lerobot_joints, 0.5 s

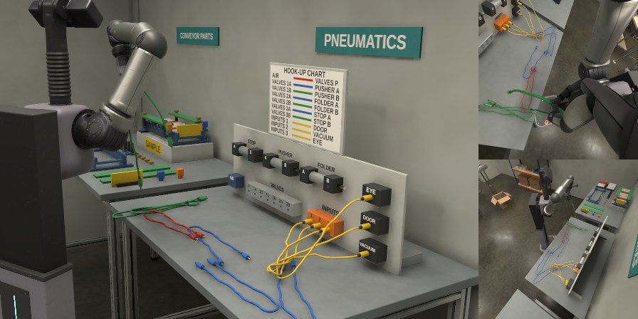R joints 158 24 67 99 150 115 29, 320 -57 1292, 37 3 -93, -73 -62 -31, 0, tips 14 31 91, 16 44 93, 5 38 53, -8 36 47. Torso joints 825. Base. Camera -1099 -1292 1488, 84 49 -23, 51 -86 1
{"j1.pos": 158.4, "j2.pos": 23.6, "j3.pos": 67.1, "j4.pos": 99.4, "j5.pos": 149.6, "j6.pos": 115.1, "j7.pos": 29.2, "grip.pos": 0, "thumb_x.pos": 14.1, "thumb_y.pos": 31.3, "thumb_z.pos": 91.4, "index_x.pos": 15.7, "index_y.pos": 43.9, "index_z.pos": 92.6, "middle_x.pos": 5.5, "middle_y.pos": 37.8, "middle_z.pos": 52.7, "ring_x.pos": -8.5, "ring_y.pos": 36.5, "ring_z.pos": 46.6, "t1.pos": 824.9, "forward.pos": 0.0, "left.pos": 0.0, "turn_left.pos": 0.0}

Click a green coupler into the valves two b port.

{"j1.pos": 158.4, "j2.pos": 23.6, "j3.pos": 67.1, "j4.pos": 99.4, "j5.pos": 149.6, "j6.pos": 115.2, "j7.pos": 29.2, "grip.pos": 0, "thumb_x.pos": 18.8, "thumb_y.pos": 56.2, "thumb_z.pos": 71.8, "index_x.pos": 21.9, "index_y.pos": 21.1, "index_z.pos": 70.6, "middle_x.pos": 5.4, "middle_y.pos": 37.9, "middle_z.pos": 52.6, "ring_x.pos": -8.4, "ring_y.pos": 36.5, "ring_z.pos": 46.5, "t1.pos": 824.9, "forward.pos": 0.0, "left.pos": -0.1, "turn_left.pos": 0.0}
